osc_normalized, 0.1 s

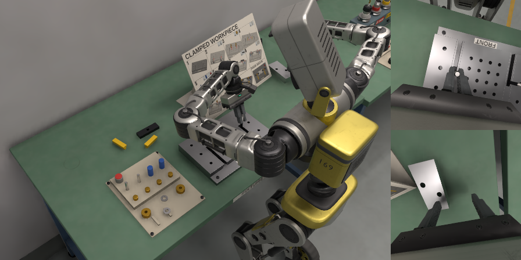R 390 -472 52, 0 0 -100, -17 -98 0, 73. L 327 -18 78, -43 3 -90, 8 100 0, 9. Base. Camera -303 875 1185, 48 -48 -74, -71 -71 1

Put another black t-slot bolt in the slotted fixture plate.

[0.007, 0.009, 0.016, -0.005, -0.025, 0.007, -0.37, 0.000, 0.000, 0.000, 0.001, 0.006, -0.002, 0.61, 0.000, 0.000, 0.000]
